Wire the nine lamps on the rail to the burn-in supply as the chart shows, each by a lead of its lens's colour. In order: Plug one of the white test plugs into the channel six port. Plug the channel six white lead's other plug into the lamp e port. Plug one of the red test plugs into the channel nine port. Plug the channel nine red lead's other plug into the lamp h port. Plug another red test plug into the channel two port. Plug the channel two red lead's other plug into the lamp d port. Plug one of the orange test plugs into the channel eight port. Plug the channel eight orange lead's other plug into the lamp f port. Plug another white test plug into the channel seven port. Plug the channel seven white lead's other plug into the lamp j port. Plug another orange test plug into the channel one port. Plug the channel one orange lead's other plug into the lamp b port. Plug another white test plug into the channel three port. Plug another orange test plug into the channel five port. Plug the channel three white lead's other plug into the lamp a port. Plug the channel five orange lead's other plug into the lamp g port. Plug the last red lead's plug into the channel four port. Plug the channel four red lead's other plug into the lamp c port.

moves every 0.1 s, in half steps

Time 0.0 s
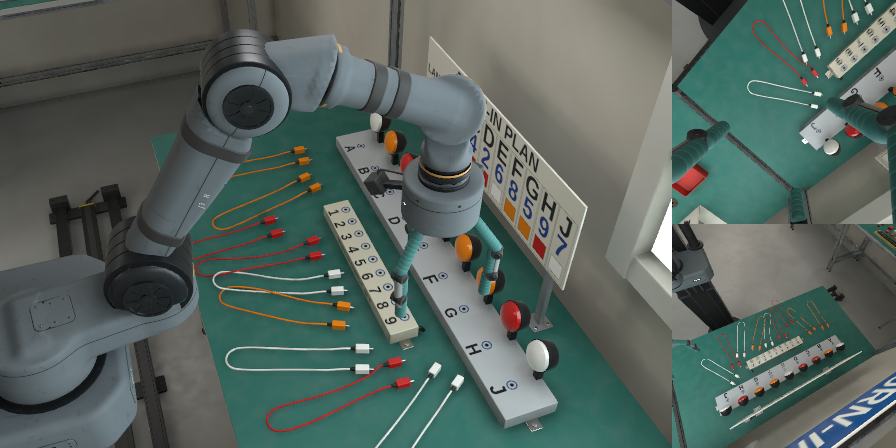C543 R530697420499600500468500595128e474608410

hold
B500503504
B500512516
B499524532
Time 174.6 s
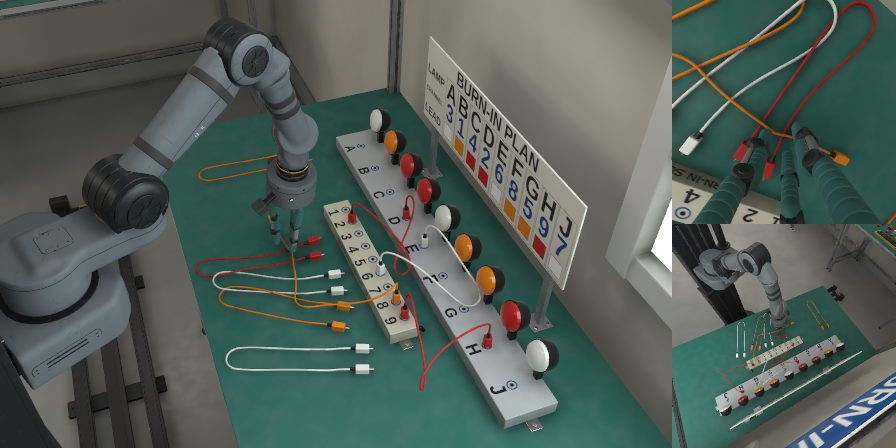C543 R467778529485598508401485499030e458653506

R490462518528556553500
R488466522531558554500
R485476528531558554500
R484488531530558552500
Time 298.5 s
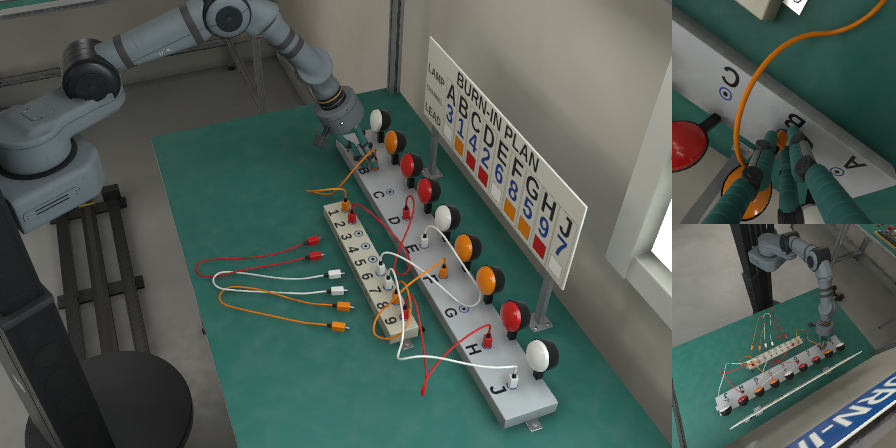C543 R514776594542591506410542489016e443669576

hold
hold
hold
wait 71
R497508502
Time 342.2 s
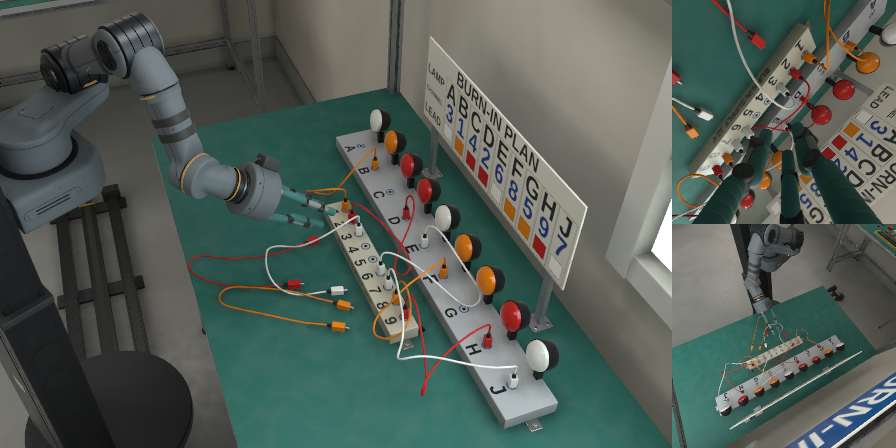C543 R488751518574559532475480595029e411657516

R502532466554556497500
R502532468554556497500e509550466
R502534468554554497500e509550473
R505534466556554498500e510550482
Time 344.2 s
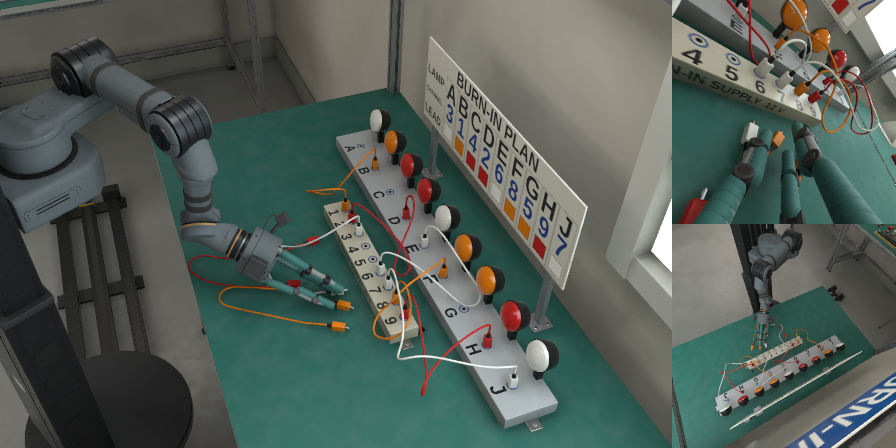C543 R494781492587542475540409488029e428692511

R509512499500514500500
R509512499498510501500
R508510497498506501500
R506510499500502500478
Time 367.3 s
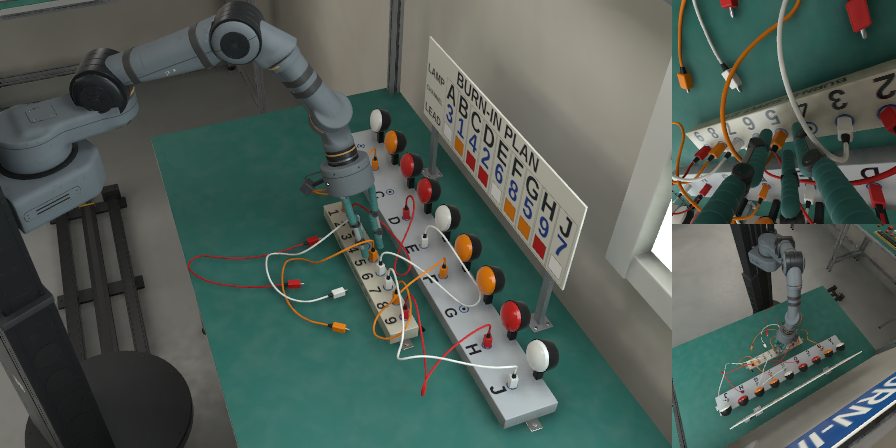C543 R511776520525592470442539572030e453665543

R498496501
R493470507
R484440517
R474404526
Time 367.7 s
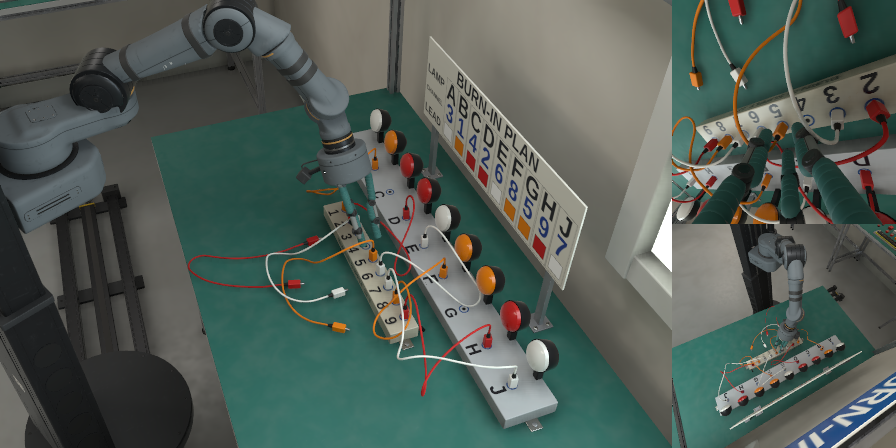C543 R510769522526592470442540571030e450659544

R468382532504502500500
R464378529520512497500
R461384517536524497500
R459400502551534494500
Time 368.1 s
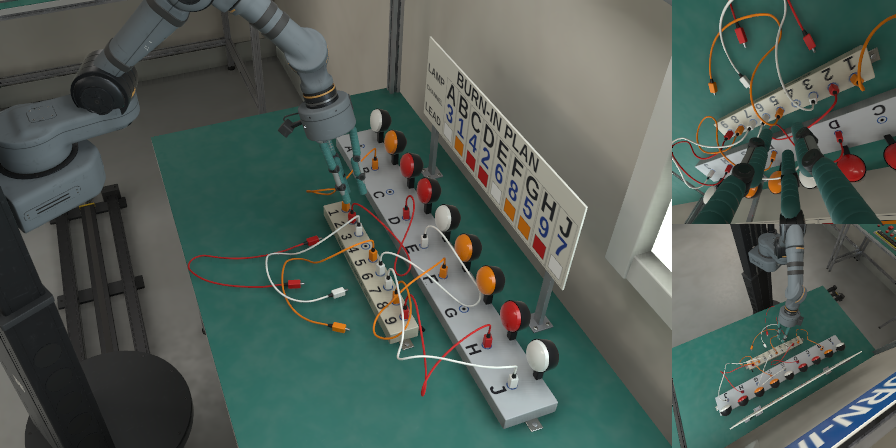C543 R501741528527595483453528584030e436639543

R458416489561540493500
R451440467565542495500
R448464450565542495500
R453498435564544493500
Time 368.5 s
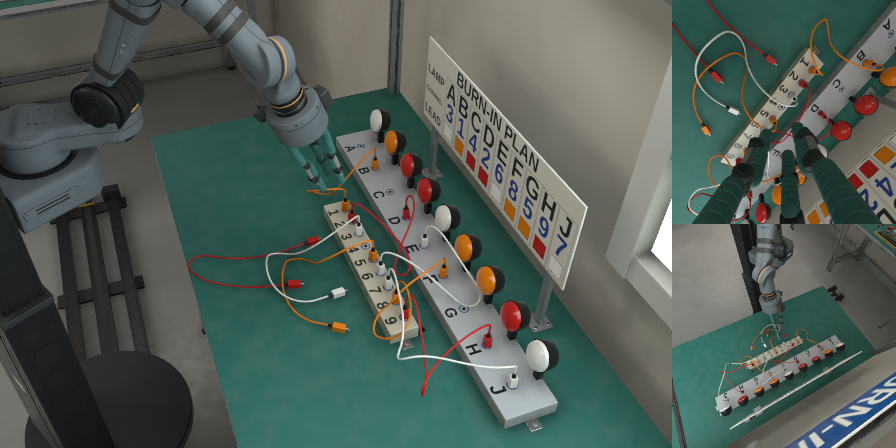C543 R490730520533593518483487598030e422627525

R458528425564546493500e497512386
R467552424562548494500e517534376
R476566430562552494500
R483576435560554494500
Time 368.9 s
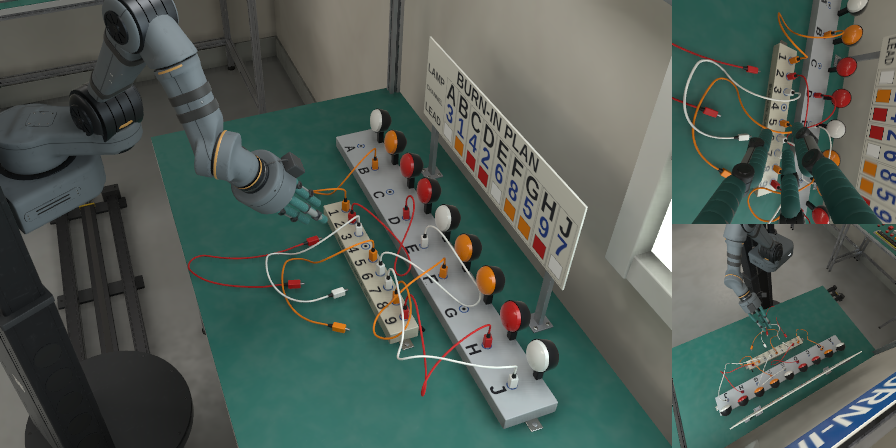C543 R484742505549576542515444582030e424633498

R487584442559554492500
R493594455557556490500
R502598466555556490500
R513604480550554490500
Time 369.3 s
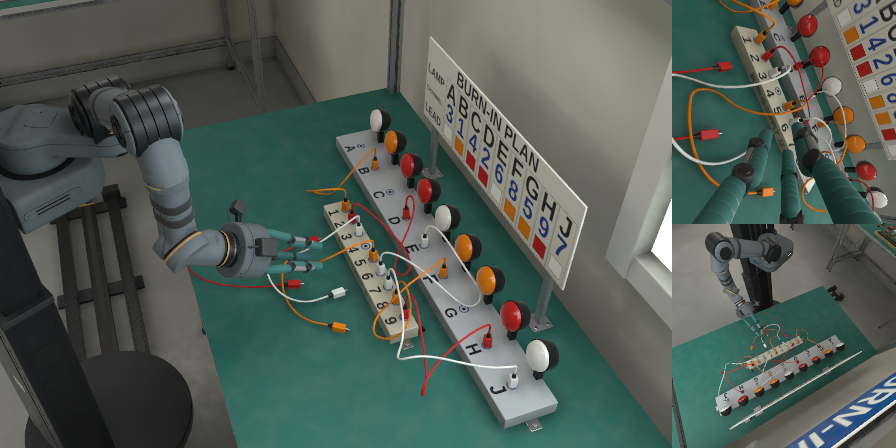C543 R484761496573552545535415540030e427660469

R524608492544548491500
R526596505527530495500
R526576512511514498500
R515540509503506501500
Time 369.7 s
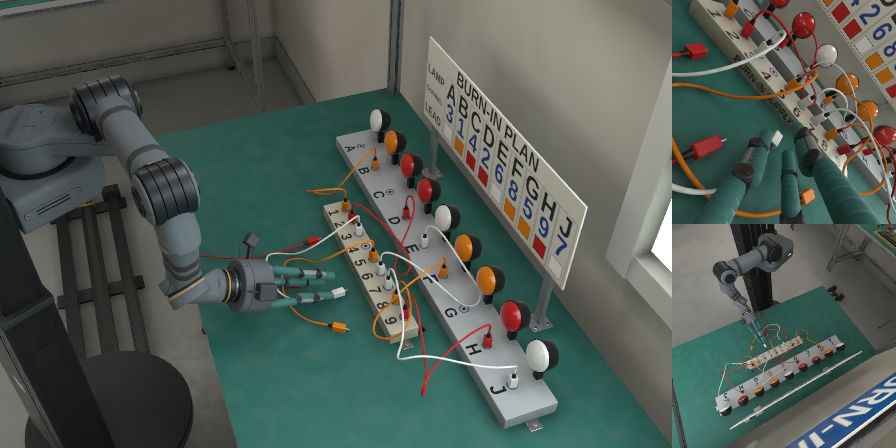C543 R489780496583541538537409518030e430690464

R506514506
hold
hold
R508506502
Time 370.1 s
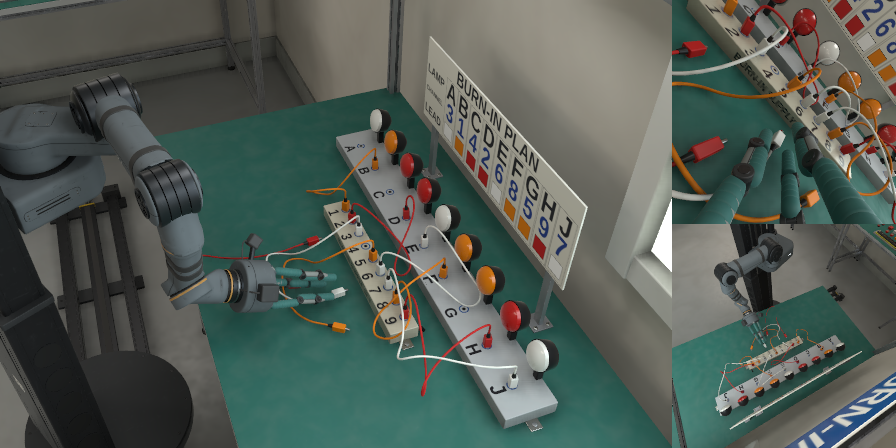C543 R490780497583541538538409517030e430691465

R517512504500502500500
R516514507
R512514504500502500500
R508510502
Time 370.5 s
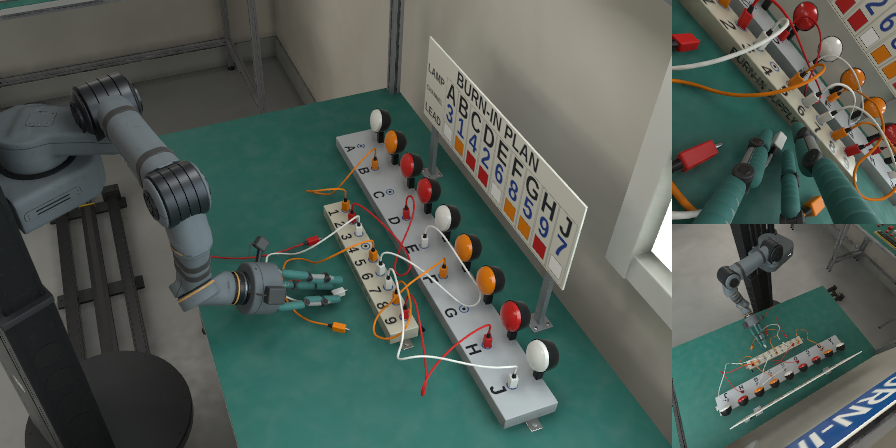C543 R493783497583541537538409517030e433694467

R506508501500502500478
R504506502
R501504502
hold
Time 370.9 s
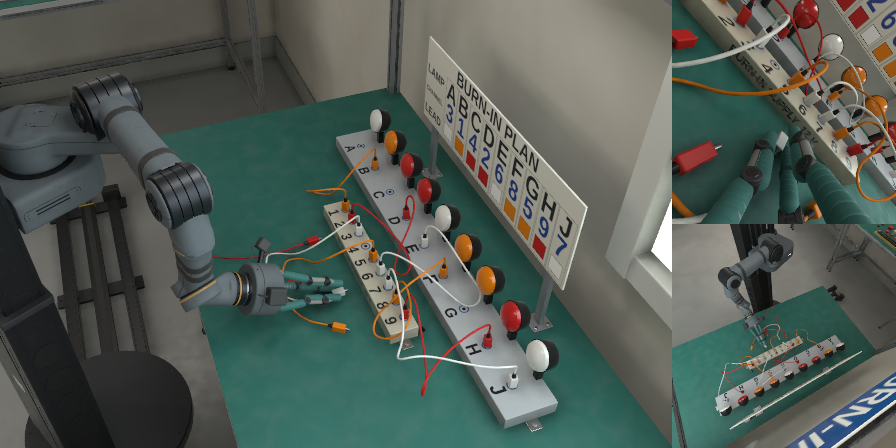C543 R493784498584541536538409516017e433695468

hold
hold
hold
hold
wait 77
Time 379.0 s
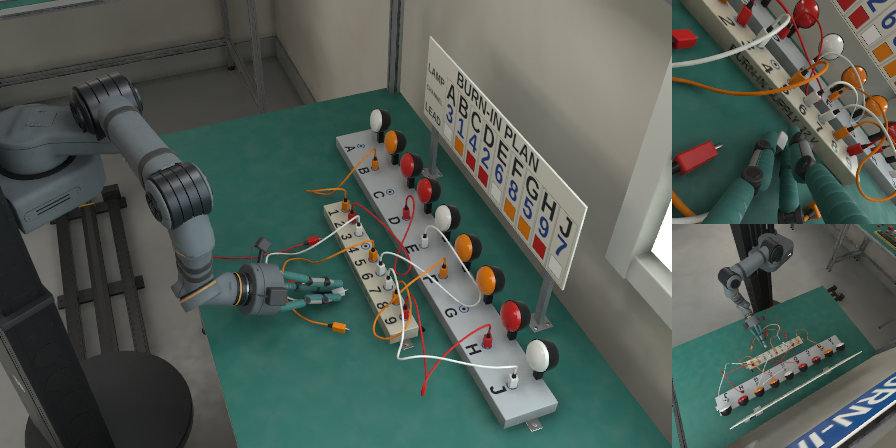C543 R493784498584541536538409516016e433695468

R490472495497498499500
R479440489494494501500
R468408494484482501500
R462388507474470500500
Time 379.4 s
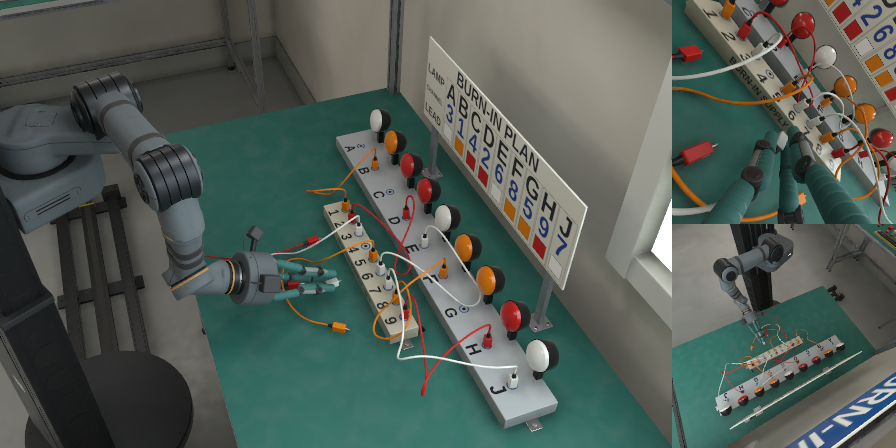C543 R489773496581544538537410524016e430682466

R462386530462458500500e478346533
R466396552455448500500
R474412572452442499500
R479428588454442498500
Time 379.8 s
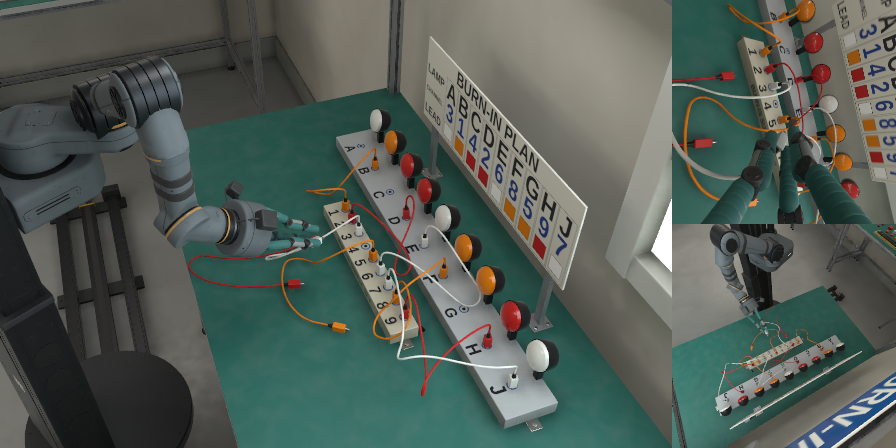C543 R482751506566558547523425562016e426650480

R485440604453442496500
R490452612455442495500
R495466616455444495500
R497476617455444495500
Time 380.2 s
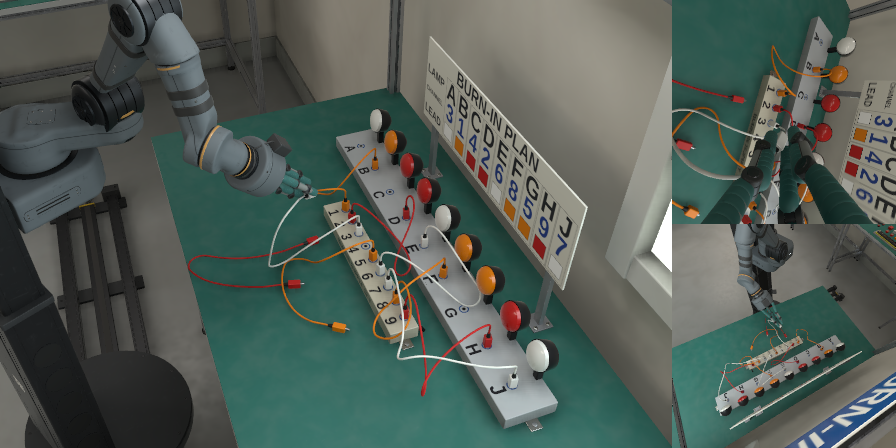C543 R480740529547574548489451586016e424633509

R498484619455444492500
R503492618456444490500
R507500618458444489500
R510504619458444489500
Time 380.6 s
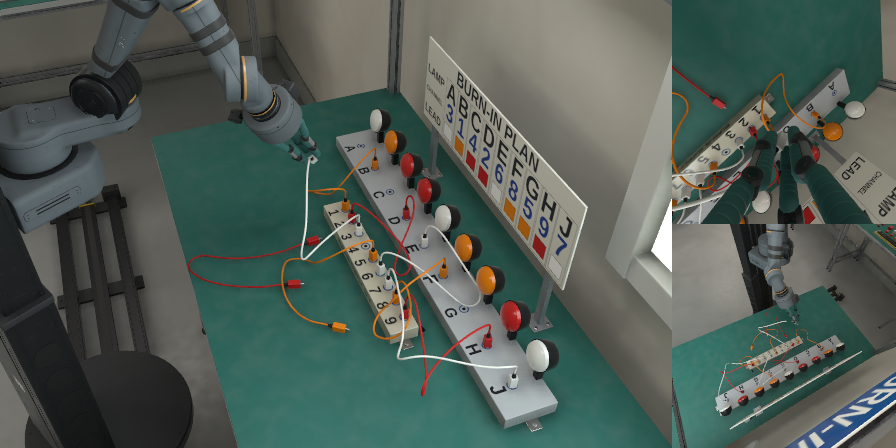C543 R480739555533586538449483584016e421628535

R514510616458444486500
R514516616459444483500
R516522613461446482500
R520526608462446481500
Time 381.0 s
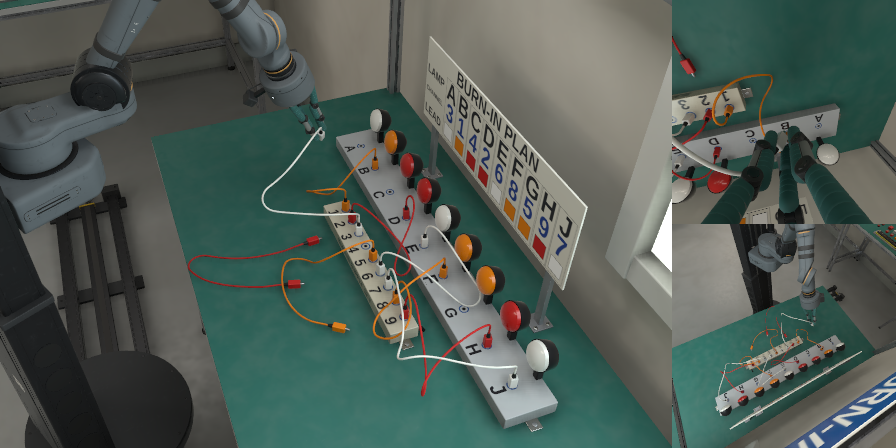C543 R483742580530593523418512556016e422631555

R526532602462448481500
R529540595464450480500
R533550588464452480500
R543562584466454479500
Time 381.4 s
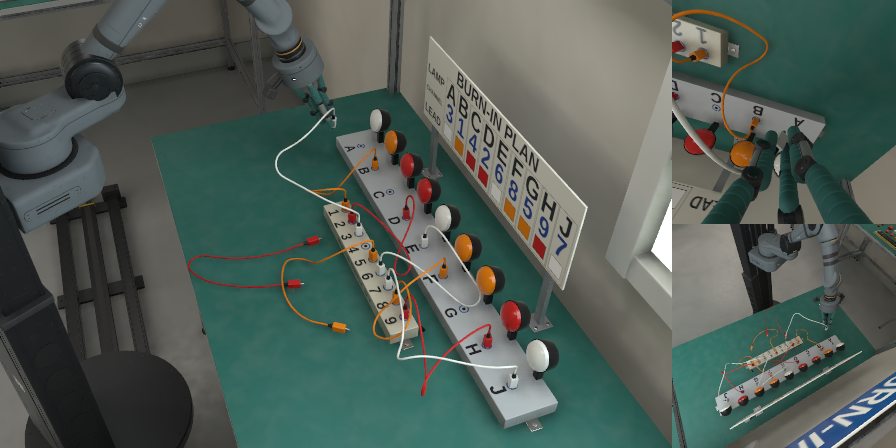C543 R490751601536593510407534514016e424642577

R555576574472464482500
R563586560480476487500
R561580537490488492500
R548562517
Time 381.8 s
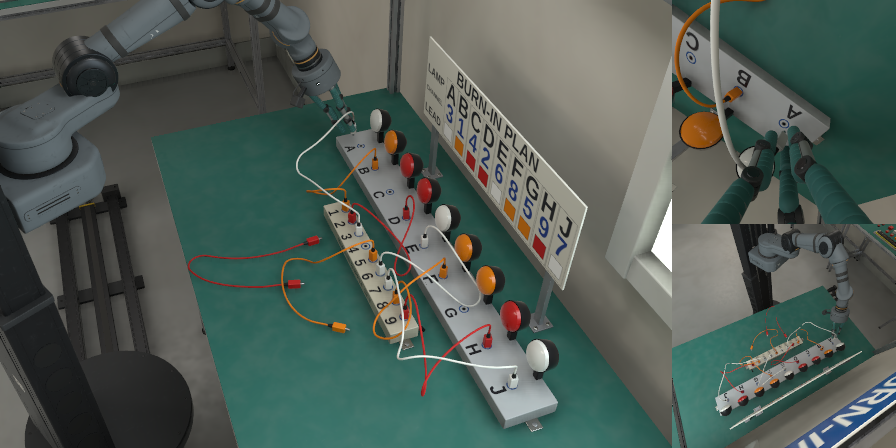C543 R502767616543590503410543489016e431663590

R527534502
hold
hold
hold
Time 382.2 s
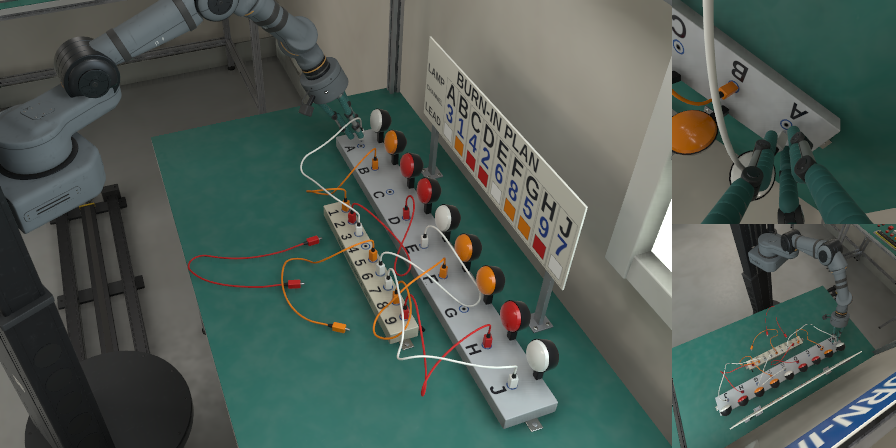C543 R505772616544590504411544489016e434668591

hold
R501502497
R501502497
R501502494
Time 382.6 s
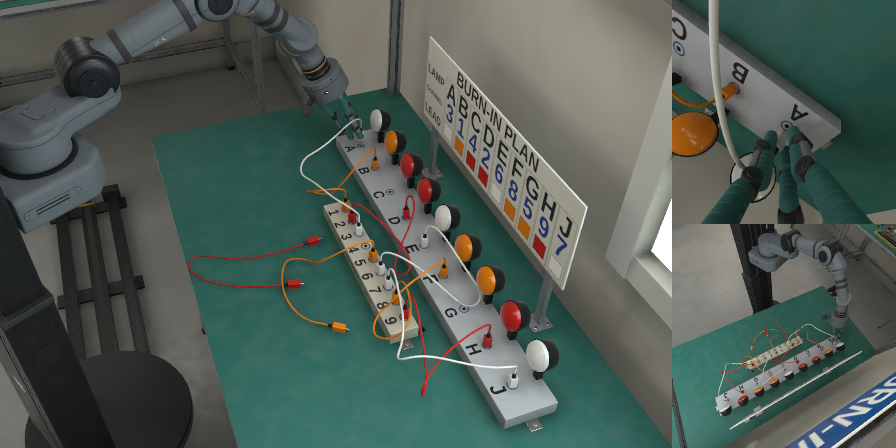C543 R506772616543590504411543490016e434668591

hold
hold
R500500500
hold
hold
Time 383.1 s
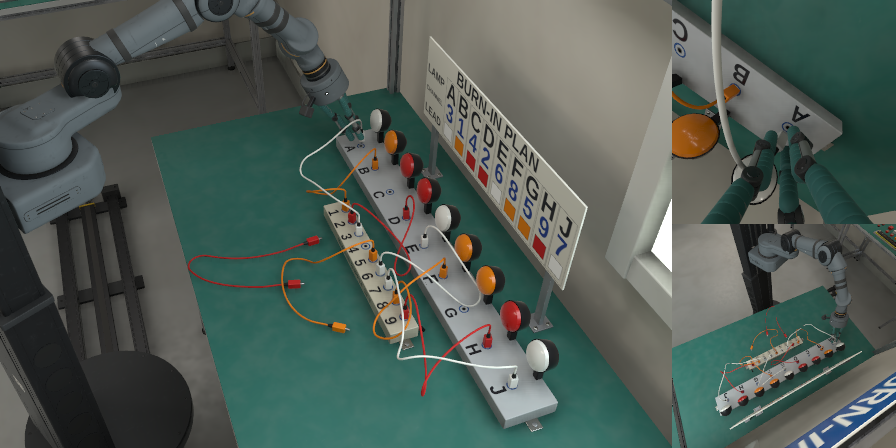C543 R506772615543590504410543490016e434668590

R498506501
R497514502
R498514501
R498510501
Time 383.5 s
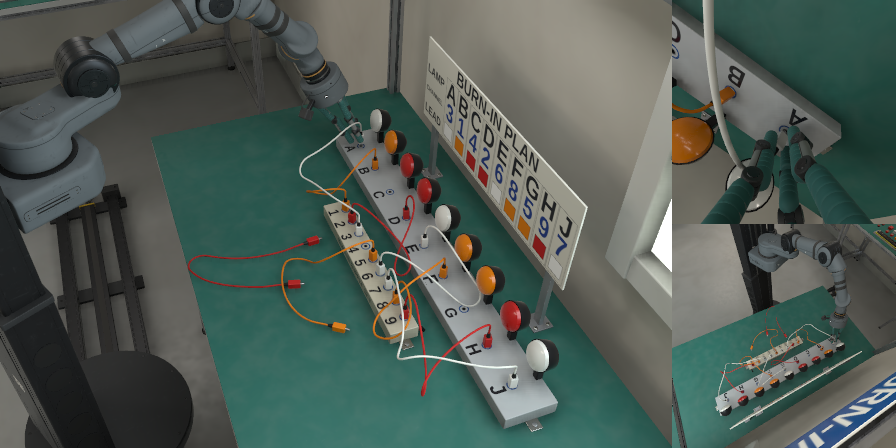C543 R505774616543590504410543490016e434670591

R499510498
R500514500
R500516500
R500518500
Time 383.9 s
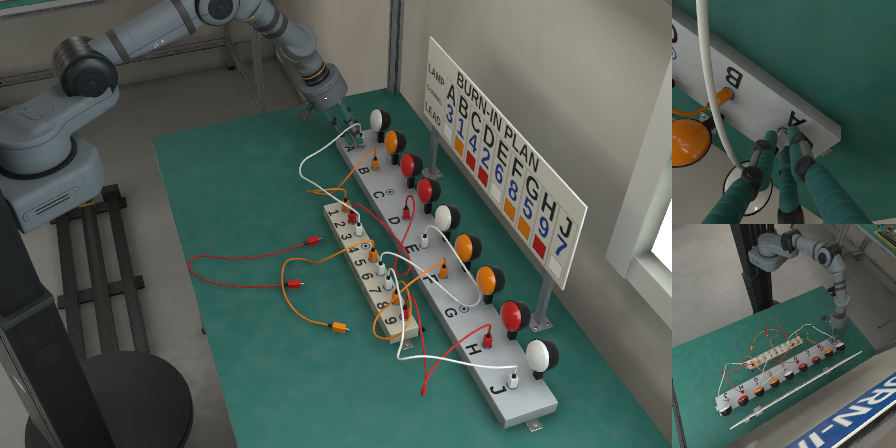C543 R505775616544590504411544490016e434671591

R500522500
R500524500
hold
R500518500
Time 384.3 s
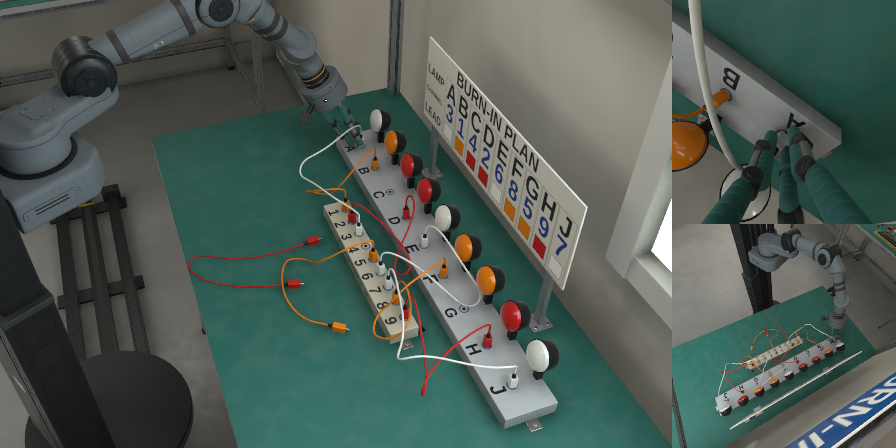C543 R505777616544590504411544490016e434672591

hold
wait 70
R499514498
R499508498
R499502498499500503513
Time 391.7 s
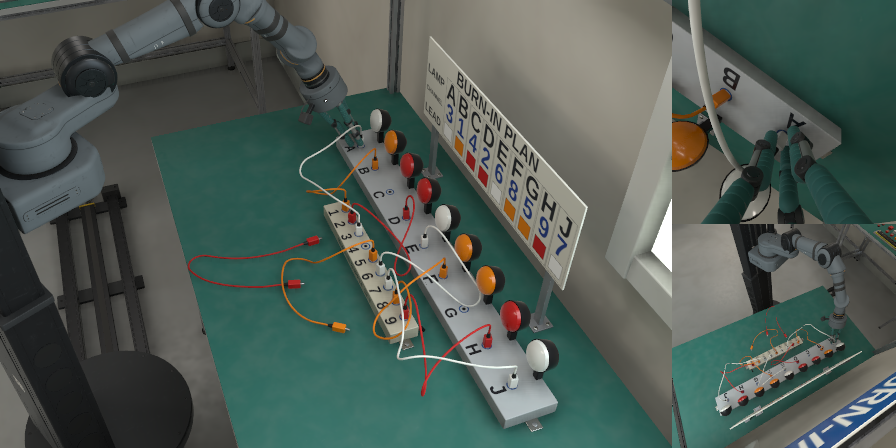C543 R505777616544590504411544490016e434672591

hold
hold
hold
R497496499
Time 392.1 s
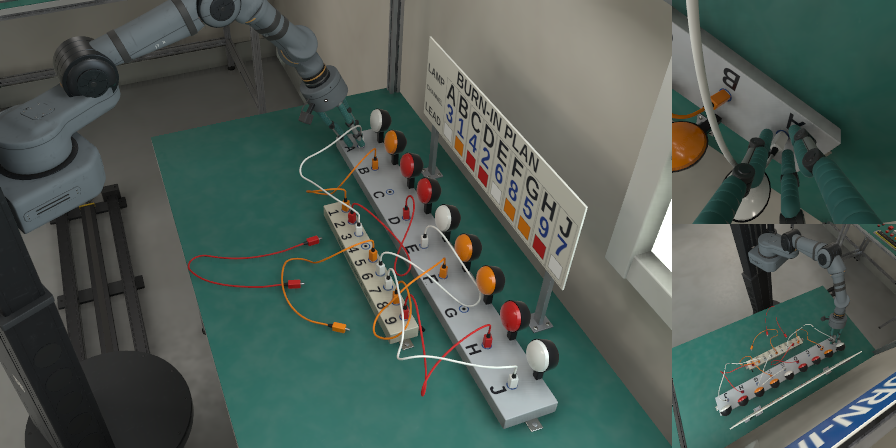C543 R505777616543590504411544490029e435672591

R489474497
R477446498502502499500
R467420497513512499500
R458410498525524499500
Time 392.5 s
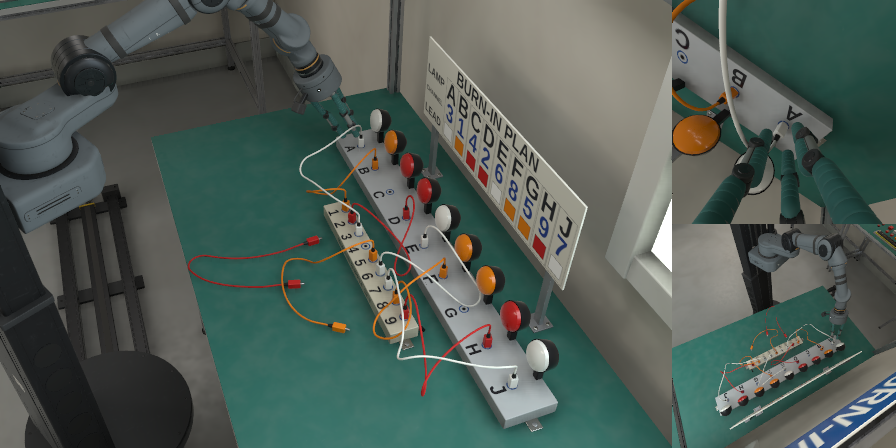C543 R501766615544589506411545495029e430661590

R462416495539538499500
R464428494550550497500
R464434492554554497500
R461438494554552497500
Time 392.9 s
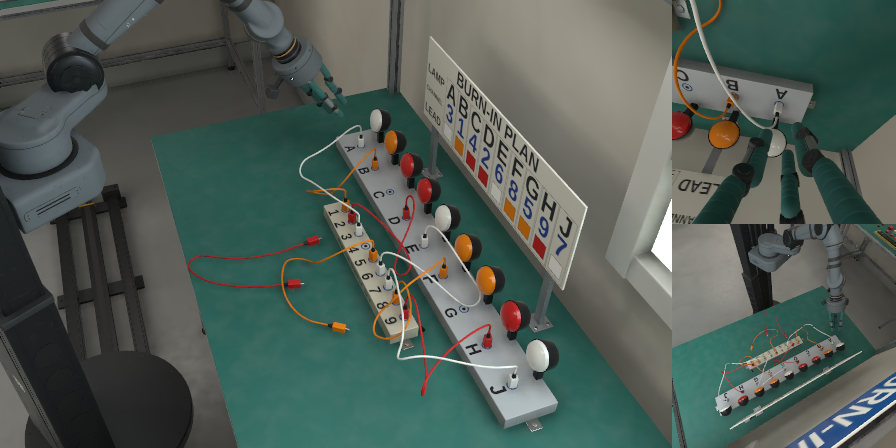C543 R493750614551583520418541539029e417646583

R464446492544542499500
R470458490528528499500
R482476494514514500500
hold
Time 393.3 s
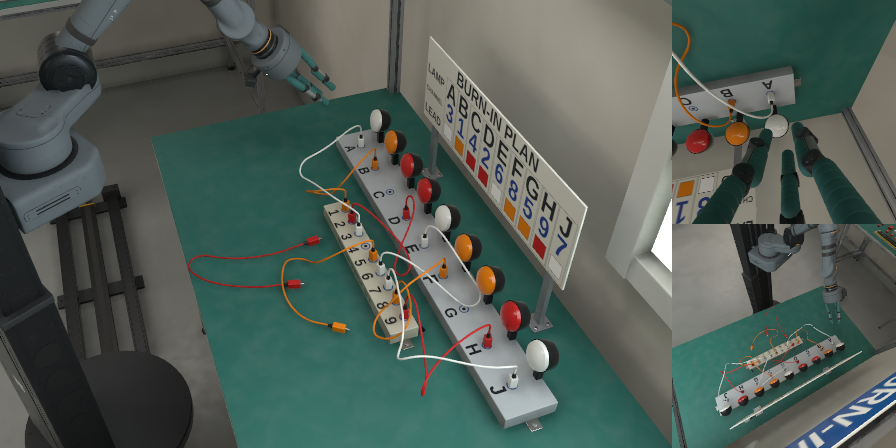C543 R486740612558577527430530565029e409638580

hold
R503502501500500500500
hold
hold
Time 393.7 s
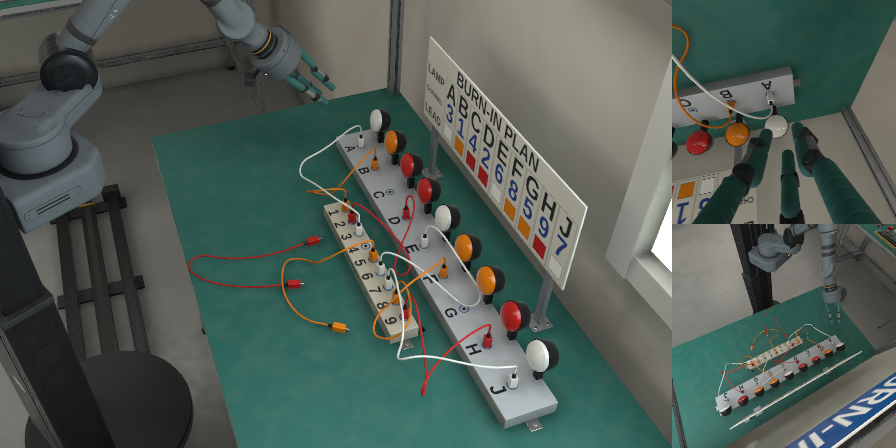C543 R486741613558577527431530566029e409638579

hold
hold
R501500502
R499498503
hold
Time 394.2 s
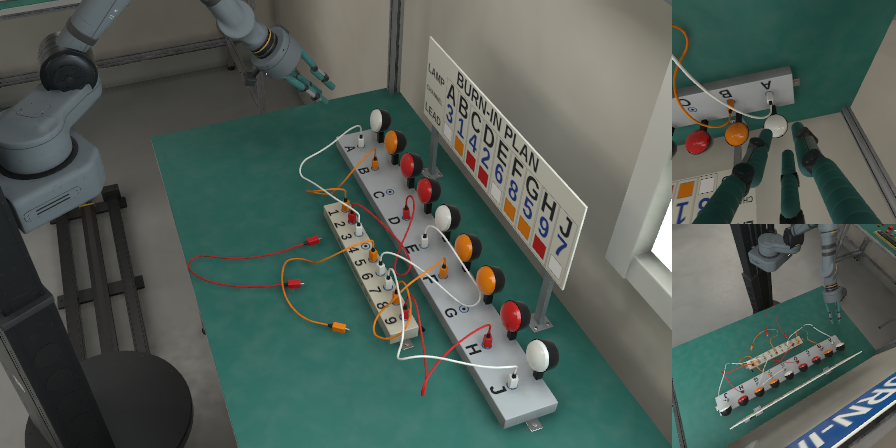C543 R486740613558577527430530565029e409638580

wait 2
B499499500
B497494500
R500500500 B493484500
B487473500
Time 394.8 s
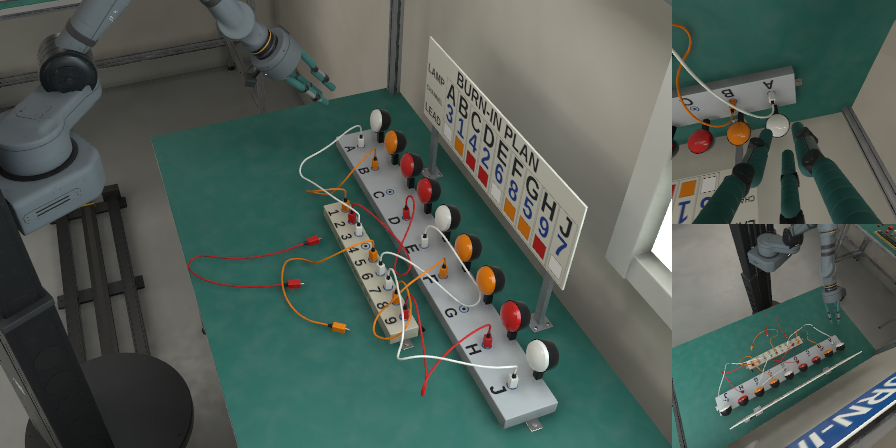C543 R487741611558577527431530565029e410638577

B482462501
B479454501
B475447501
B473444501
